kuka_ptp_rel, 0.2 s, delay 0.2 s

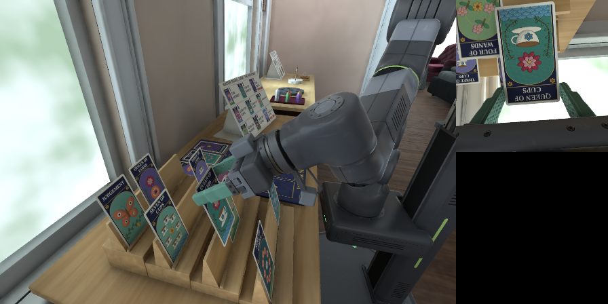R joints -64 27 87 -63 57 98, 484 416 226, 82 -2 -57, 3 100 0, 80. Torso joints 289. Base. Camera 375 724 467, 21 -85 -48, -97 -24 0

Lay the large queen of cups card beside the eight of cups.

PTP_REL {A1 3.72, A2 -2.64, A3 -1.21, A4 10.89, A5 1.77, A6 -10.35}
GRIP(76.7)
